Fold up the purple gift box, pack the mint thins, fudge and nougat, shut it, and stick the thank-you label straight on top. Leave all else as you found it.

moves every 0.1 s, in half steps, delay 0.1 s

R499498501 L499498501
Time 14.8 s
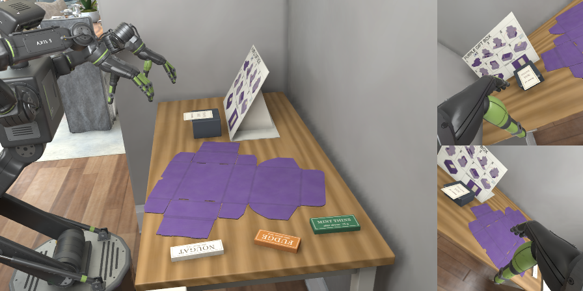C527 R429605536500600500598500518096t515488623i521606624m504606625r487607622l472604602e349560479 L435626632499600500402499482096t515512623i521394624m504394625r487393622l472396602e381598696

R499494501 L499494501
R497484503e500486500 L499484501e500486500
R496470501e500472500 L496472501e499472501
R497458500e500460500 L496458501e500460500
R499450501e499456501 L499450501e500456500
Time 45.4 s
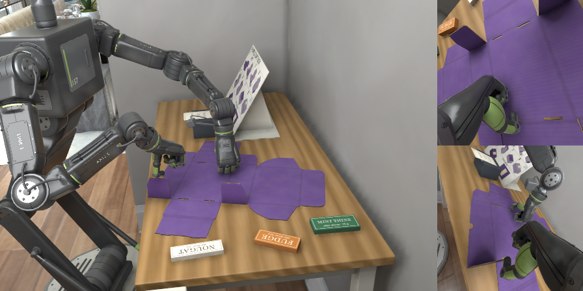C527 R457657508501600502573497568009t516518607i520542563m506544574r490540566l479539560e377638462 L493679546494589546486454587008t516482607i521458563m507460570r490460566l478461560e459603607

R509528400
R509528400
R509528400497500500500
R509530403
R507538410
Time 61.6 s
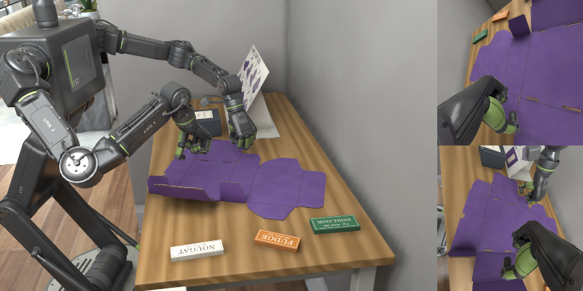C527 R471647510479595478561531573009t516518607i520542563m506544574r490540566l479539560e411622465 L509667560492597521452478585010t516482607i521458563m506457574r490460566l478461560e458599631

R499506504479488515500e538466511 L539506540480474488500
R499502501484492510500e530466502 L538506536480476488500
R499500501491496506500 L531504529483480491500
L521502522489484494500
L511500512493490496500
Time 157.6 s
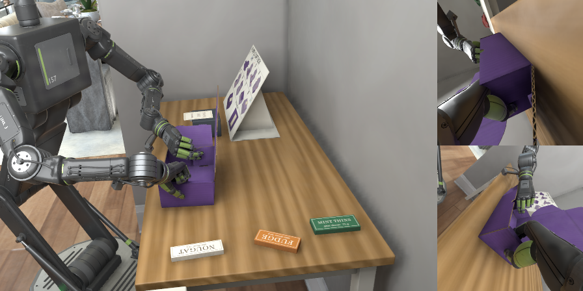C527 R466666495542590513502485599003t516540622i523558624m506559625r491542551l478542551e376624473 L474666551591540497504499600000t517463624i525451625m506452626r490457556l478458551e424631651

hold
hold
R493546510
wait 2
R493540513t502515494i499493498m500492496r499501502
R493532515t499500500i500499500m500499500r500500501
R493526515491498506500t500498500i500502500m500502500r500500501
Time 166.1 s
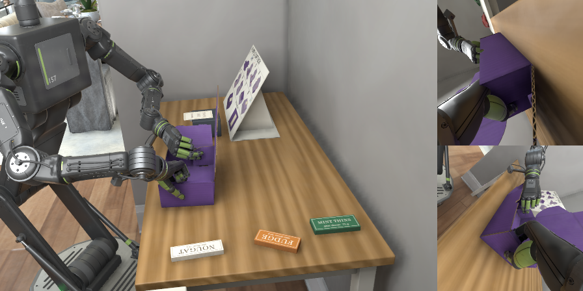C527 R465666497543590506501493600003t513536623i522554623m502555623r490543553l478542551e374625473 L474666551591540497504499600000t517463624i525451625m506452626r490457556l478458551e424631651

R500512506506500506500r500500501
R500504506506500506500i500502500r500500501
R501498504506500503500
R501498504t502502499i500501500m501501500r500499501l500500501
hold
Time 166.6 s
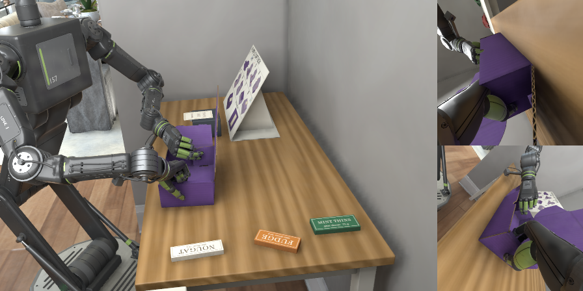C527 R465666498539591511501488599011t512531624i523557623m501557623r490543554l478542551e375625473 L474666551591540496505499600000t517463624i525451625m506452626r490457556l478458551e424631651

R500498503t503504500i501505502m505503501r500497512l501497508 L503510506
Rt503511498i500501501m504500500r500498510l501497506
Rt503518495i500496499m503496498r499500505l501499503 L501508504
Rt502521493i499492497m501492496r499501499l501501498
Rt502516495i499496498m500494497r500501497
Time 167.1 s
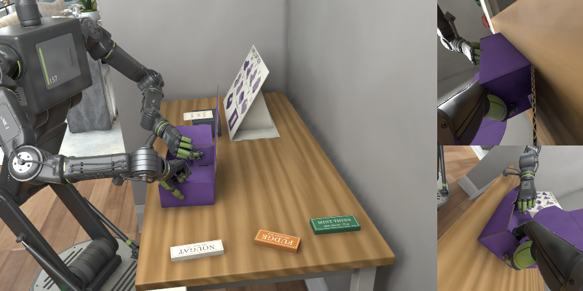C527 R465665497540591511501487599012t514532624i523559624m506559624r490540562l478539557e375625473 L474666551592540496505499600000t517463624i525451625m506452626r490457556l478458551e424631651

Rt501513496i500500501m500498499l501501498
Rt502518495i500501501m500498500r500501498l500500498
Rt504529488i499493497m500492497r500501498l500500498
R499502504501500501500t505535483i498488494m499488494l500500498
Rr500500498l500501498
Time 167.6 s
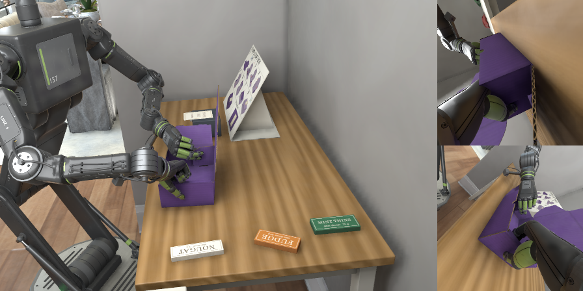C527 R465666497540591511501488599005t514534624i522555623m506555623r490543558l478541554e375625473 L474666550592540496505499600000t517463624i525451625m506452626r490457556l478458551e424631651

R498500507504500501500t505534483i499490496m499488494l500501498
R497500506507500502500
R499502504508500500500t506534483
R499502504510500499500
R499502504511500500500i498491496
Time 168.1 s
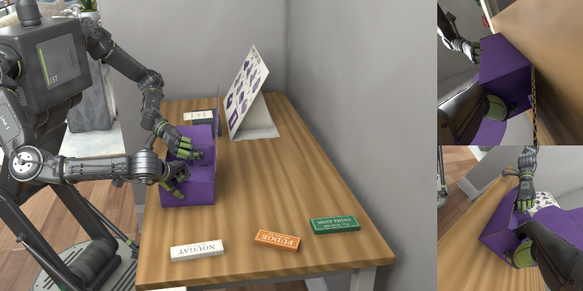C527 R465666497539591514502485599003t514535623i523553623m504555623r490543557l478542551e376625473 L474666550592540496505499600000t517463624i525451625m506452626r490457556l478458551e424631651

R500502503514500500500
R499502501514500500500
R499502501517500500500
R499502501516500502500
R499502501514500500500
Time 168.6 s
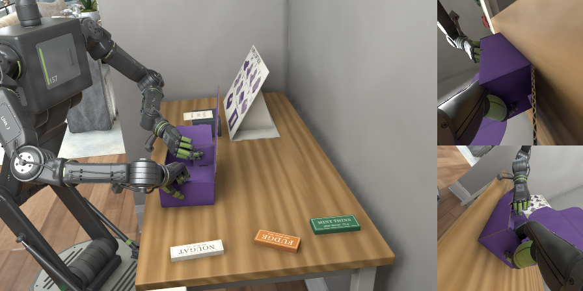C527 R465666497540589524501474597003t514535623i522554623m504555623r490543557l478542551e376625474 L474666550592540496505499600000t517463624i525451625m506452626r490457556l478458551e424631651

R500502503511500500500
R500502503513500502500
R499502501511502500500
R499502501508502500500
R499502501507500502500
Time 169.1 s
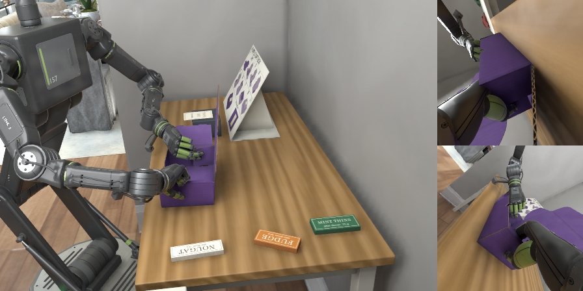C527 R465666496540586532501465594004t513536623i523554623m504556624r490543557l478542551e378625476 L474666550592540496505499600000t517463624i525451625m506452626r490457556l478458551e424631651

Rm501485491r500500498
R500502503
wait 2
L500510506500500489500
L497508506500500492500
L496508504500500497500
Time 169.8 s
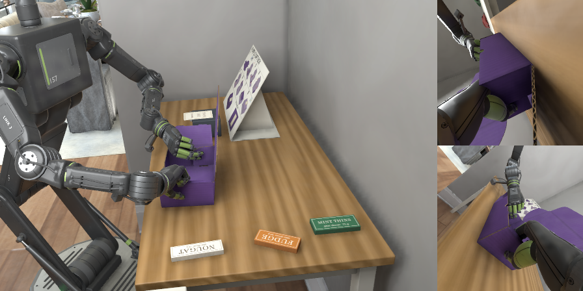C527 R465666496540585534501463593004t513536623i523554623m504557624r490544557l478542551e378625476 L474666551592540496504499600000t517463624i525451625m506452626r490457556l478458551e424631651

L493508504500500500500
Rt508533484 L490506504500502500500
L489508503500502503500
hold
L493510501500500500500
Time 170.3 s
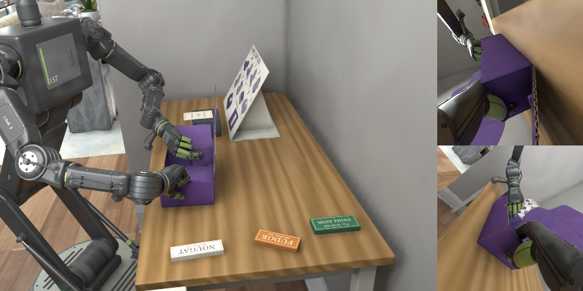C527 R465666496540585534501463593004t513536623i523554623m504557624r490544557l478542551e378625476 L473666551590544497504499600000t516463624i524451625m506452625r490457556l478458551e424631651

L493510501t504465482
L493510501500502500500
L494510503
hold
hold
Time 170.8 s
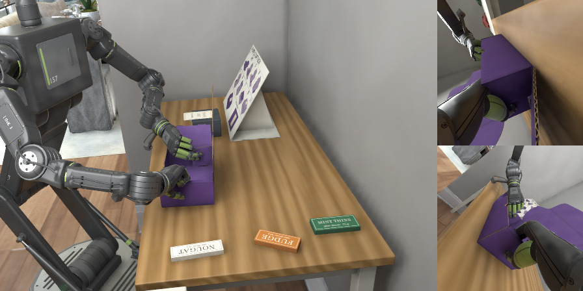C527 R465666496540585534501463593004t513536623i523554623m504557624r490544557l478542551e378625476 L473667551589545496504499600000t516463624i524451625m506452625r490457556l478458551e424631651

Rt508529486i499492496m501487492
Rt508525490i499494498m501489494 L494512503
Rt507521492i500496499m501491495
Rt507518493i500497499
Rt506516495i500497499
Rt506514495i499498499
Rt506513496m500491495
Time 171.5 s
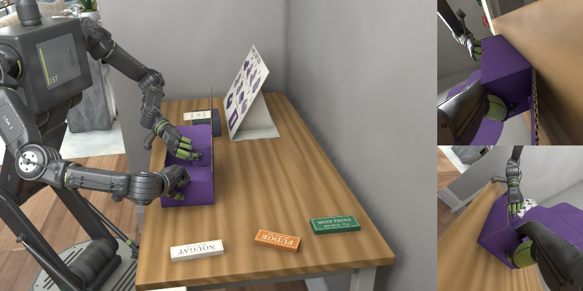C527 R465666496540585534501462593005t514537623i524556624m505558625r490543556l478542551e379625476 L473667551589545496504499600000t516463624i524451625m506452625r490457556l478458551e424631651

R499508504499500501500t506513496i500499499
R499514504497500500500t506512496i500498499 L494512503
R499518504496500501500m500492496
R497524506494500503500t506511497
R497530506494500503500 L497512503t505464482
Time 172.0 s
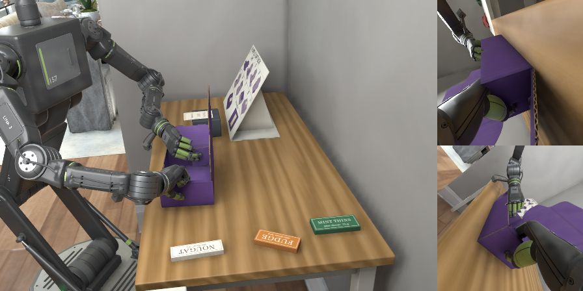C527 R465666496541585533501464593005t514537623i524556624m505559624r490543556l478542551e379625476 L473667551589546497504499600000t516463624i524451625m506452625r490457556l478458551e424631651

R497534506494500503500t502513496i499497499m501494498
R497538506494500506500
R497540506493500507500
R496542507493500507500 L497514503
R496542507493500507500
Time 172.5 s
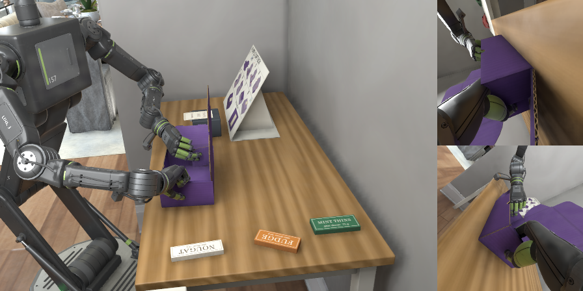C527 R465666496542586529500467595004t514538623i523557624m507560625r490543556l478542551e378625476 L473667551589546497504499600000t516463624i524451625m506452625r490457556l478458551e424631651

R496544507493500507500
R496544507493500507500
hold
hold
R496546507
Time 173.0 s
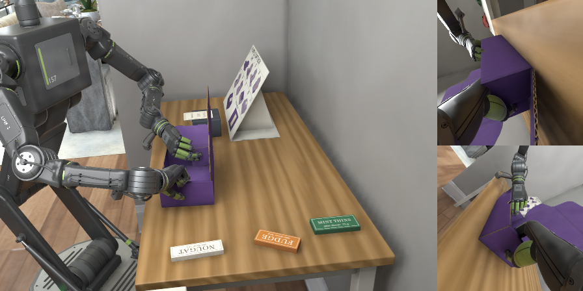C527 R465666496543586527501470595004t514539623i523558624m507560625r491543556l478542551e377625475 L473667551589546497504499600000t516463624i524451625m506452625r490457556l478458551e424631651

L499514501t503472488i495513494m499512493
L499508501t501490497i498504498m500504498
L499502501t500501500i501499500m500499500
Lt500503500i502497500m500497500
L499502501t500505500i501495500m500495500
Lt499513499i501483500m500482500r500502503l501502502
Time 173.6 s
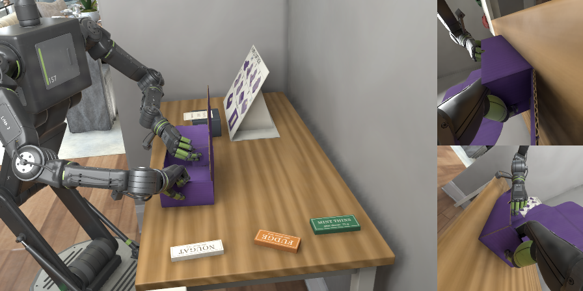C527 R465666496543586527501469595004t514539623i523558624m507560625r491543556l478542551e377625475 L472667551589546497504499600003t516466625i524448625m506450626r490457556l478458551e424630651

Lt499511500i500484501m500483500r500501503l500501503
Lt499504500i499489500m500488500r500502507l501502506
Li499497500r500500504l500501503
Lr500501503
Lr500500502l500500502
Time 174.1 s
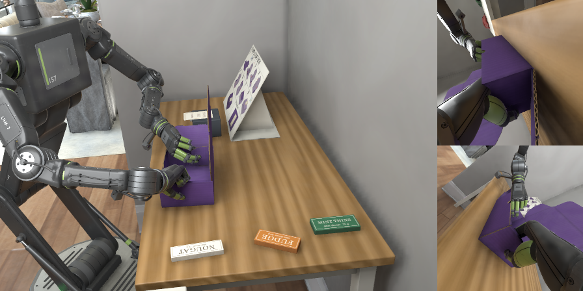C527 R465666496543586527501469595004t514539623i523558624m507560625r491543556l478542551e377625475 L472667551589545497504499600027t515475624i524433625m506433626r490459562l478460556e424631651

L500496500499500499500t500504500i500495500m500495500
L492458500493492501500t500516500i500483500m500483500r500500502
L483414500484484504500t500516500r500500502l500500502
L479398504480480508500
L477406511479476510500r500501501l501500501e503502492
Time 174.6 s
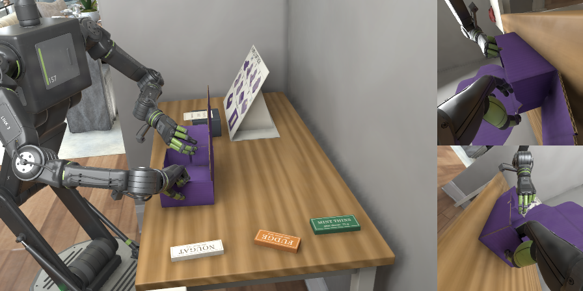C527 R465666496543586527501469595004t514539623i523558624m507560625r491543556l478542551e377625475 L469655551588548500496507600056t515488625i524418626m506418626r490459565l478460559e424631651

L480434525477474511500l501501501
L482462536477472511500
L484478544477472511500
L484482544476472512500
L484484544476472512500
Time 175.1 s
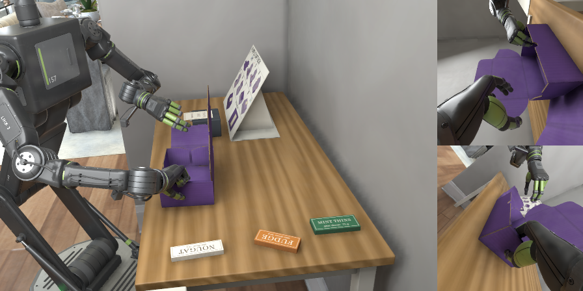C527 R465666496543586527501469595004t514539623i523558624m507560625r491543556l478542551e377625475 L462641560581558509471526592060t515491624i524416625m506416626r490460566l479461560e420633652

L482484545476472512500
L482482545477472511500
L484484544477472511500
L484486544476472512500
L486488546476472512500
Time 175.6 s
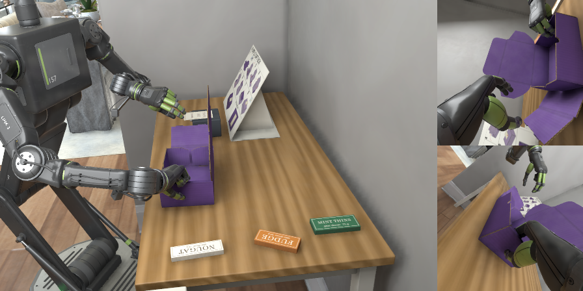C527 R465666496543586527501469595004t514539623i523558624m507560625r491543556l478542551e377625475 L456637572571569514446541573060t515491625i524416625m506416626r490460566l479461560e411637655

L492502547477472511500
L498518547477472511500e468502522
L503530547477472514500
L506536547477472514500
L506542547476472512500
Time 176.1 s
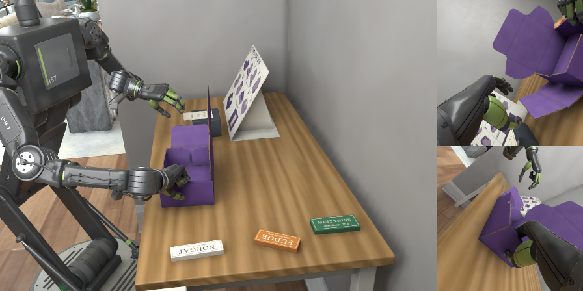C527 R465666496543586527501470595004t514539623i523558624m507560625r491543556l478542551e377625475 L453640585558580515425547546060t515491625i524416625m506416626r490460566l479461560e402639661

L506548541476472512500
L508558528476472512500
L507566516477474511500
L507570507480476511500e468512492
L507562502481478510500e476512487
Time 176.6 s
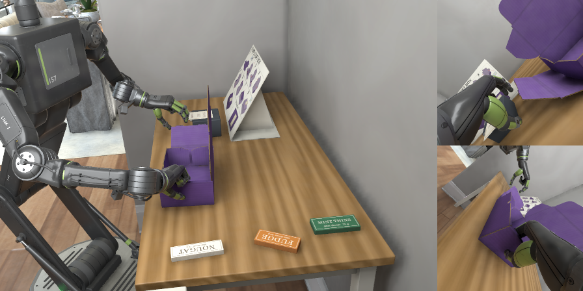C527 R465666496543586527501470595004t514539623i523558624m507560625r491543556l478542551e377625475 L453655593546588509412545515060t515491625i524416625m506416626r490460566l479461560e390640666

L506538500489486505500
L504514499
hold
hold
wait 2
L506502500
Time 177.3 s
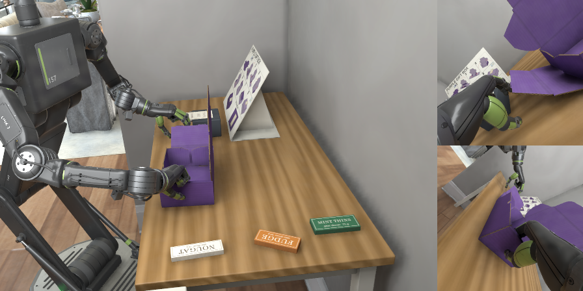C527 R465666496543586527501470595004t514539623i523558624m507560625r491543556l478542551e377625475 L453662593543590507410543504060t515491625i524416625m506416626r490460566l479461560e387641664

L508504500
L510504499
hold
L506502500499500501500
hold
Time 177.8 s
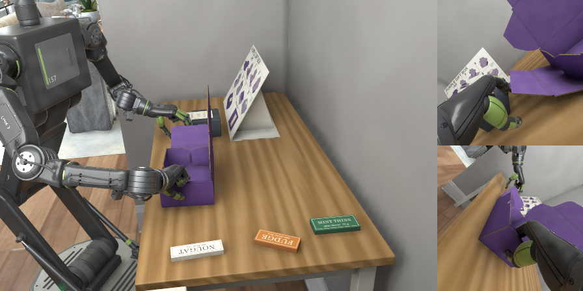C527 R465666496543586527501470595004t514539623i523558624m507560625r491543556l478542551e377625475 L454662593543590507410543504060t515491625i524416625m506416626r490460566l479461560e388641664

L504500499
L503484480504510501500
L501464455510524504500
L504454446513532504500
L505456451508536503500
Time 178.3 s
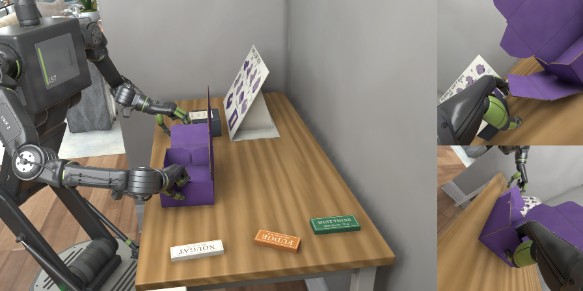C527 R465666496543586527501470595004t514539623i523558624m507560625r491543556l478542551e377625475 L454657587542591505410541516060t515491625i524416625m506416626r490460566l479461560e391642662

L509462455507534502500
L511468454507534502500
L509472449506534500500
L511478448503534500500e547484494
L514486445501534499500e544484494
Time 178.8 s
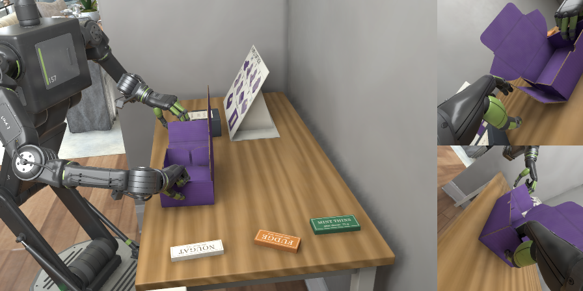C527 R465666496543586527501470595004t514539623i523558624m507560625r491543556l478542551e377625475 L455648574542591498420538546060t515491625i524416625m506416626r490460566l479461560e403640658

L515492444501534499500e540486492
L512498446500534497500e533486496
L514502451497534494500
L515510455497534494500
L515518458497534494500
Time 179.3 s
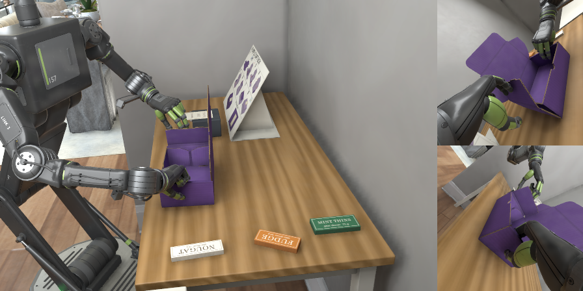C527 R465666496543586527501470595004t514539623i523558624m507560625r491543556l478542551e377625475 L458646559543589485440541569060t515491625i524416625m506416626r490460566l479461560e413636656

L516528462496532493500
L515536466496532493500i501498500
L515540472496532490500
L514544480497532489500
L516544490497532489500i501498500
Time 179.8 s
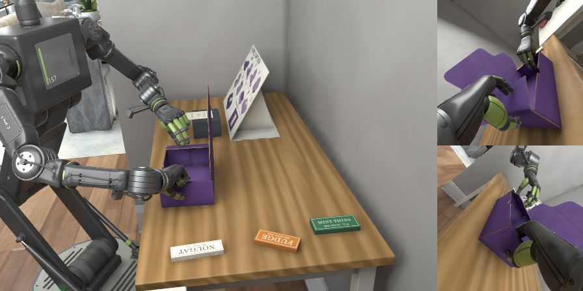C527 R465666496543586527501470595004t514539623i523558624m507560625r491543556l478542551e377625475 L461655550543585469467547582060t515491625i524416625m506416626r490460566l479461560e417632659

L516544496497532489500
L516540499499530487500
L516536499502530484500
L513526502502520490500i500501500
L508514500500508497500
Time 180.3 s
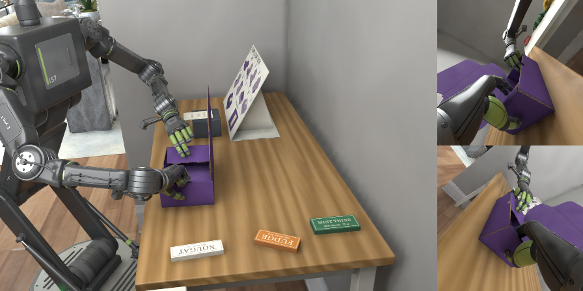C527 R465666496543586527501470595004t514539623i523558624m507560625r491543556l478542551e377625475 L464664549543579457497550587061t515491625i524414625m506416626r490460566l479461560e424624662

hold
Li500502501
Lt500498500m500503500
L507506496503500500500t500495500i500501500m500505500
L514510492508500500500i500499500m500505500
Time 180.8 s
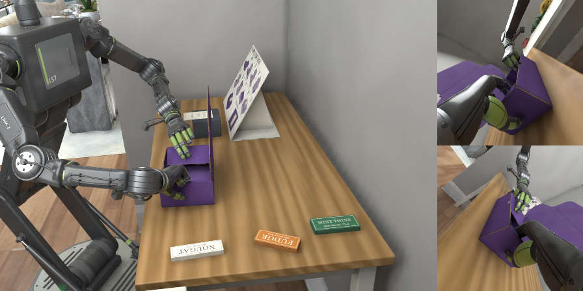C527 R465666496543586527501470595004t514539623i523558624m507560625r491543556l478542551e377625475 L464665549543579456499550587060t515491625i524414626m506417626r490460566l479461560e425623663

L514510492511500500500t500501500m500505500
L510506493511500500500t500497500i499502500m500502500
L507504496510500502500t500491500i499505500m500503499r500499499l500499499
L504504499510500502500r500499498l500499498
L504502501511500500500
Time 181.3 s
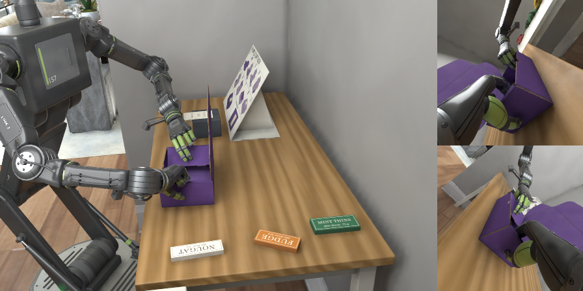C527 R465666496543586527501470595004t514539623i523558624m507560625r491543556l478542551e377625475 L465666548543582463499542591057t515490625i523416626m506421625r490460565l479461559e429620660

L504502499511500500500r500500498l500500498
L504500499510500502500i500503500m500503500
L503500500510500502500t499493499i500504500m500504500
L504500501508500500500
L504500501508500500500t499493499i500504499
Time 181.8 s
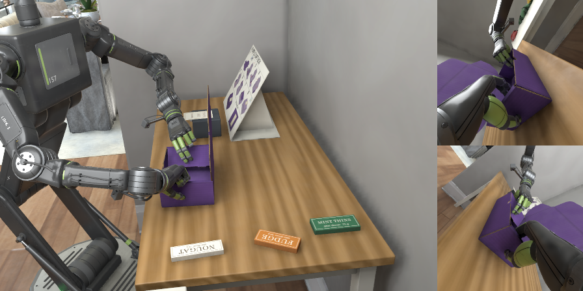C527 R465666496543586527501470595004t514539623i523558624m507560625r491543556l478542551e377625475 L465667549543586471498533595051t515487625i523418626m506423625r490460563l478461557e433617659

L504500501t499492499i500504499m500504499
L504500501506500500500t500491499i500504499m500505499
L503500503507500502500t500490499i500504500m500505499r500500499
L503500503507500502500t500489499i500505500m500506499l501500499
L503500503506500500500t500489499i500506500m500507499
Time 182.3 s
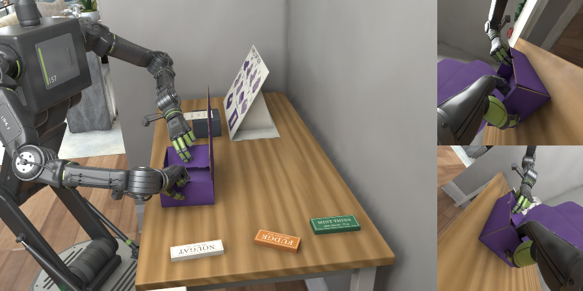C527 R465666496543586527501470595004t514539623i523558624m507560625r491543556l478542551e377625475 L466667550543587476498527596044t515482624i524421625m506426625r490460563l478461557e435615658

L503500503506500500500t500488498i500507500m500507499r500499499
L503500503506500500500t500487497i499507499m500508498l500499499
L503500503506500500500t500486497i499507499m500508498r500499499
L503500503506500500500t500485497i499507499m500508498
L501500501506500503500t500485497i500506499m500508498r500500499l500500499
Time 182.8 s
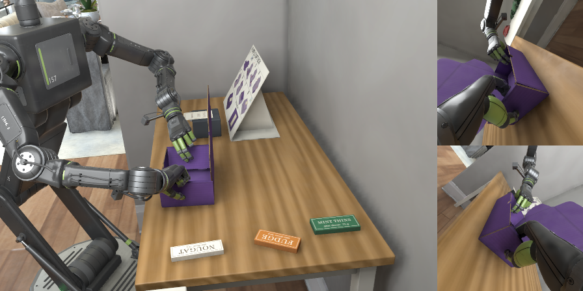C527 R465666496543586527501470595004t514539623i523558624m507560625r491543556l478542551e377625475 L466667551543588481498522598030t515475623i523429625m506432624r490459561l479460555e436613658

L501500501507500502500t500485496i500506499m500508498
L503498500506500500500t501484496i500506499m499509498r500500498l500500499
L501498499506500500500t501484496i500506499m499509498l500500499
L501498499506500500500t501483495i500506499m499509497e510490493
L501498496504500501500t502481494i499506499m500510497
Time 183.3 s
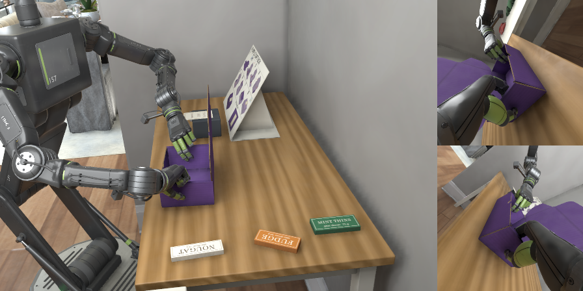C527 R465666496543586527501470595004t514539623i523558624m507560625r491543556l478542551e377625475 L466667552543589486498516599018t515469623i523436624m506438624r490459559l478460554e438612657

L503498494504500501500t502480494i499506499m500510497
Lt502479493m500511496r499499499l500500499
Lt502476491i499507498m499512495
L501498496500500500500t503474491i499508498m499513495
Lt503473490i499509498m499514495l501499499
Lt503472489i499509497m500514494r500500499
Lt503471488m500514493
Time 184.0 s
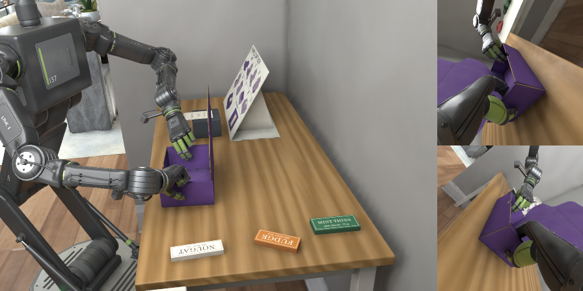C527 R465666496543586527501470595004t514539623i523558624m507560625r491543556l478542551e377625475 L465667552543590489498513599015t515469624i523439624m507440625r490458558l479459552e439610655

L503500497t503470487i499509496m499515492
Lt503468487i499510497
L503498500t504468486r500499499l500500499
L503498500497500500500t504467485i499511496m499516492
L503498500494500500500
L503500500492500500500t504466484i498512495m500518491r500500499
L504500501490500501500
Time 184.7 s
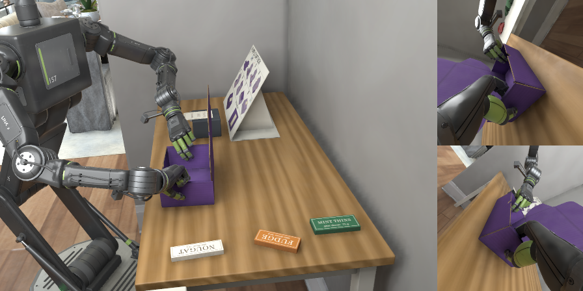C527 R465666496543586527501470595004t514539623i523558624m507560625r491543556l478542551e377625475 L465667552543589486499516599015t514468624i523438624m504440625r490457557l478459551e439610656

L504500501489500500500
L504500501486500500500
L503500503486500500500
L503500503486500500500
L504500501486500500500m498520489
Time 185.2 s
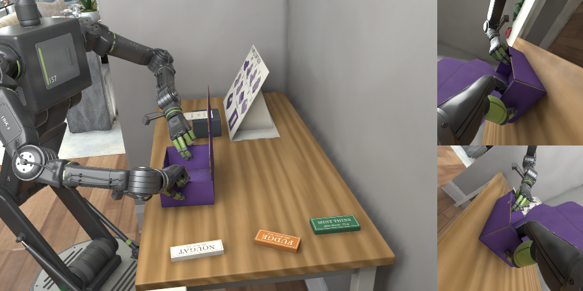C527 R465666496543586527501470595004t514539623i523558624m507560625r491543556l478542551e377625475 L466667553543587476499527596014t514467623i523438624m508439626r490457556l478459551e435613660

L503500503489500500500
L501500501490500501500t504469486i499512496
L500500500490500501500t502476491i499507498m494517491r500499499l500499499
L500500500492500500500t503476490
L501500501493502498500t504472488i499508497m495519489
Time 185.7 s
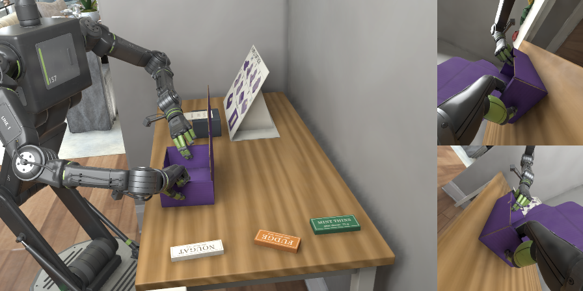C527 R465666496543586527501470595004t514539623i523558624m507560625r491543556l478542551e377625475 L466667553543585468498536593012t515466623i523439624m508439626r490457556l478458551e431615663

Lt505469486i499510496m498521488
L504498499497500500500i499511496
Lt507469486i499509497m503519489
hold
Lt507469486i498509497m504517492
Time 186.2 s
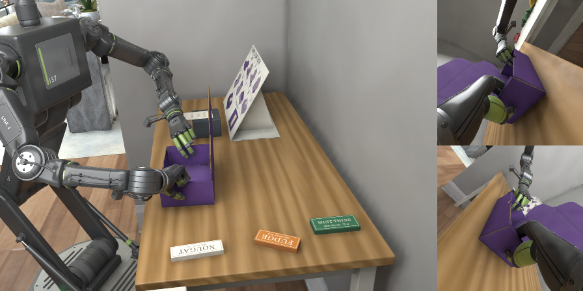C527 R465666496543586527501470595004t514539623i523558624m507560625r491543556l478542551e377625475 L465667554543584466499538592005t513464622i523445622m500443624r490457556l478458550e430616664

Lt507470486i498508497m505516492
Lt507475490i499505498m505514494
Lt506479492i500503499m505512494
Lt505482494i500503499
Lt504484494i500502499m501511494
